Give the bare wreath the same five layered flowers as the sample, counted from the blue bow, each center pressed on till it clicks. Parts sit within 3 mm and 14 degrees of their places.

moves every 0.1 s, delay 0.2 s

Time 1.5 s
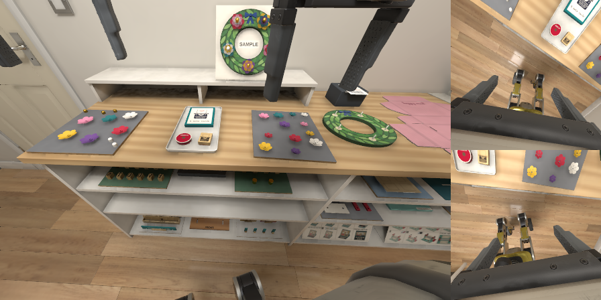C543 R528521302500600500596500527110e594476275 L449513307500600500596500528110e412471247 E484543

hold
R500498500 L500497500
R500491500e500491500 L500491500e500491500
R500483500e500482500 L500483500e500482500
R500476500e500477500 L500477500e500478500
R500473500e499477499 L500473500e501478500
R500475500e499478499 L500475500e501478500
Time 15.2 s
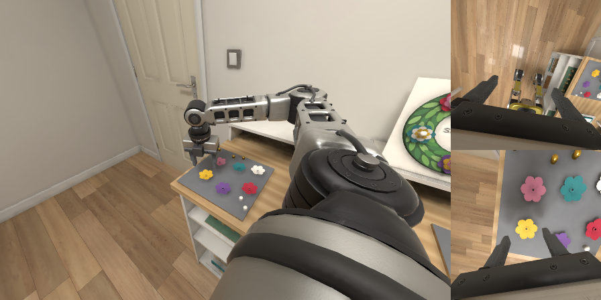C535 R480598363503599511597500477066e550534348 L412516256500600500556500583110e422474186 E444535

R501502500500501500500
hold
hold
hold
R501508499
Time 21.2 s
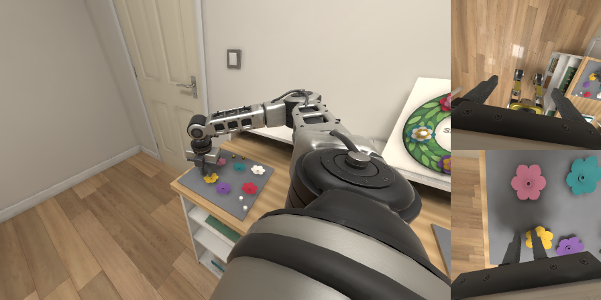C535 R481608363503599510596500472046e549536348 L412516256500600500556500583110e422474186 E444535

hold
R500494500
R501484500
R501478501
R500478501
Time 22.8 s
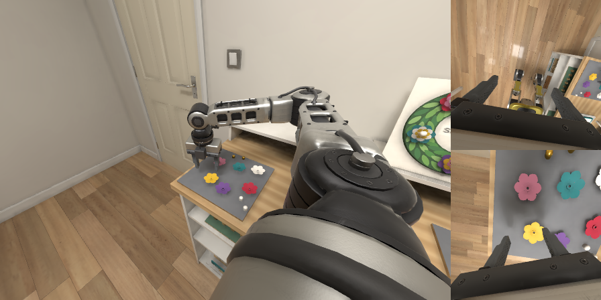C535 R483599361502599510598500482066e553535347 L412516256500600500556500583110e422474186 E444535

R507503494500492501500
R503502497
hold
hold
hold
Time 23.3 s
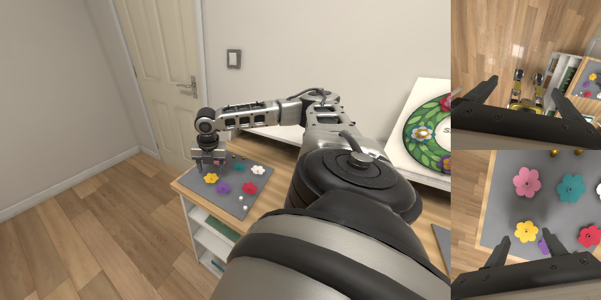C535 R486600358500599511600501495066e557535346 L412516256500600500556500583110e422474186 E444535

hold
R500508500500500499500
R500515500
R500518500
R500515500
R500509500
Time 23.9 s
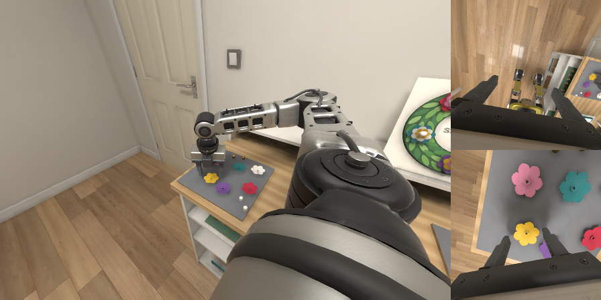C535 R486605358501599511600500495066e556536346 L412516256500600500556500583110e422474186 E444535

hold
hold
R500500500500500500497
hold
R500500500500500500497
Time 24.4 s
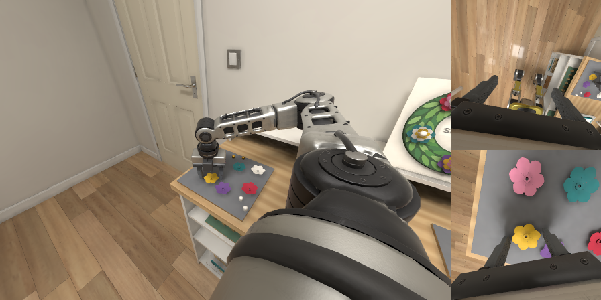C535 R486608358501599511600500495064e555536346 L412516256500600500556500583110e422474186 E444535

hold
R500500499500500500497
hold
R500500500500500500497
hold
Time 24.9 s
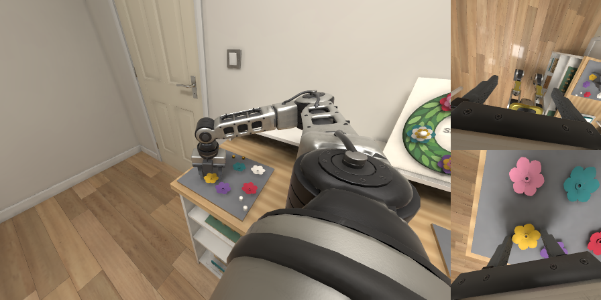C535 R486608358501599511600500495057e555536346 L412516256500600500556500583110e422474186 E444535

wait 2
R500488500
R500476500
R500472500
R500476500
R500485501
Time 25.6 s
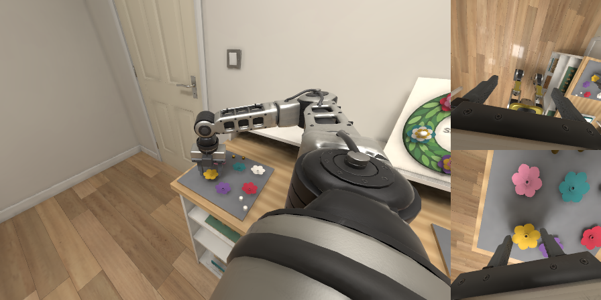C535 R486600358500599511600500495057e557535346 L412516256500600500556500583110e422474186 E444535

hold
R500500500
hold
hold
B497500500
B492500500
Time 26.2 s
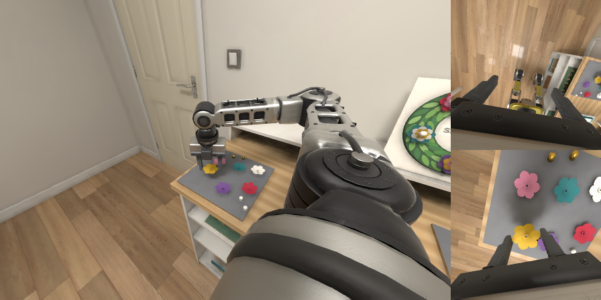C535 R486596358500599511600500495057e557535346 L412516256500600500556500583110e422474186 E444535

B486500500
B480500500
B475500500
B470500499
B464500499
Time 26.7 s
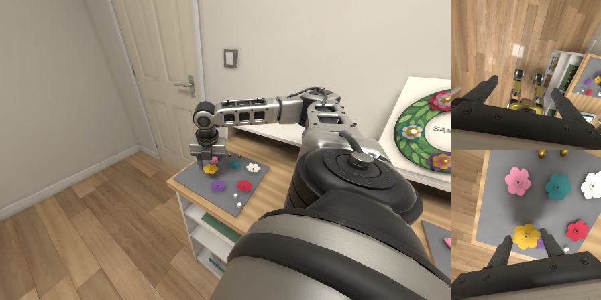C535 R486596358501599511600500495057e556535346 L412516256500600500556500583110e421474187 E444535

B459500500
B454500500
B450500500
B446500499
B443500499
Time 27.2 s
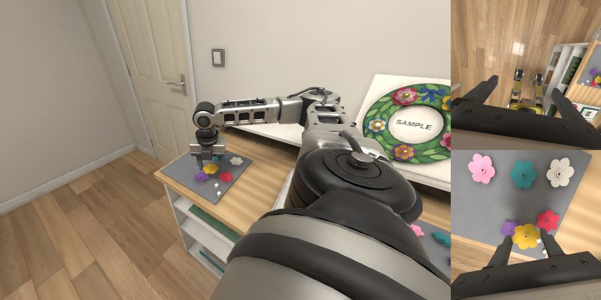C535 R486596358501599511600500495057e557535346 L412516256500600500556500583110e422474186 E444535

B439500500
B436500500
B433500499
B431500499
B428500500
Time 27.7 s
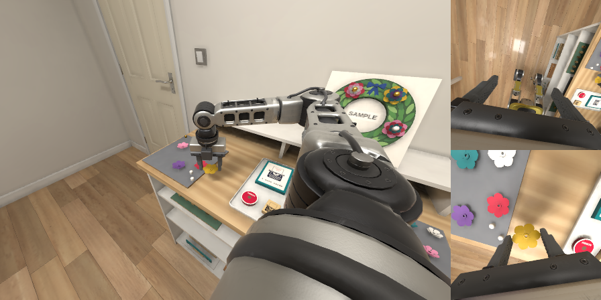C535 R486596358501599511600500495057e557535346 L412516256500600500556500583110e422474186 E444535

B427500500
B426500499
B426500499
B425500500
B426500500
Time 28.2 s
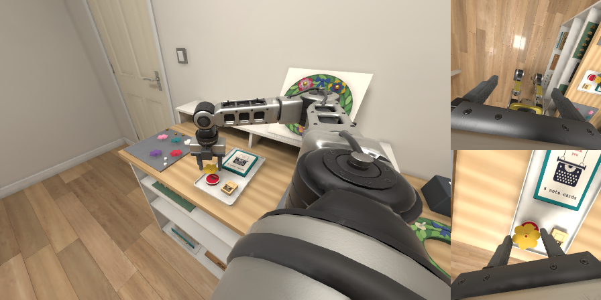C535 R486596358501599511600500495057e557535346 L412516256500600500556500583110e422474186 E444535

B426500499
B428500499
B429500499
B431500500
B433500500
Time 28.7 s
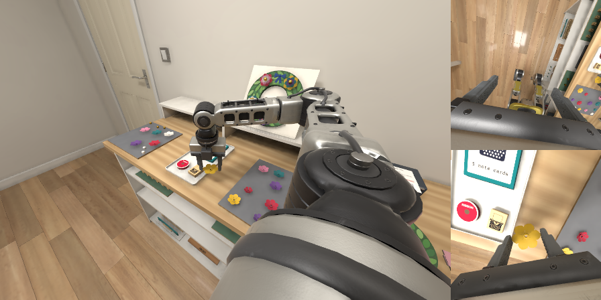C535 R486596358500599511600500495057e557535346 L412516256500600500556500583110e422474186 E444535

B437500500
B440500499
B443500499
B447500499
B452500500
